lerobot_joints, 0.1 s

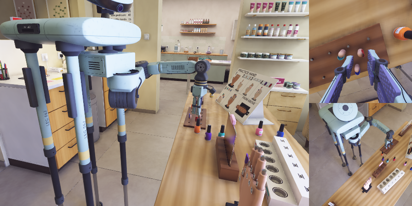R joints -112 98 79 115 78 97 7, 479 349 80, -1 0 -100, -19 -98 0, 29. Torso joints 604. Base. Camera 655 -613 451, -40 86 -33, 90 43 2
{"j1.pos": -112.5, "j2.pos": 98.1, "j3.pos": 79.2, "j4.pos": 115.3, "j5.pos": 77.9, "j6.pos": 96.5, "j7.pos": 7.0, "grip.pos": 24, "t1.pos": 603.8, "forward.pos": 0.0, "left.pos": 0.0, "turn_left.pos": 0.0}

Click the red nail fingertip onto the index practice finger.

{"j1.pos": -112.9, "j2.pos": 96.4, "j3.pos": 81.4, "j4.pos": 116.5, "j5.pos": 80.2, "j6.pos": 94.5, "j7.pos": 6.2, "grip.pos": 24, "t1.pos": 603.7, "forward.pos": 0.0, "left.pos": 0.0, "turn_left.pos": 0.0}
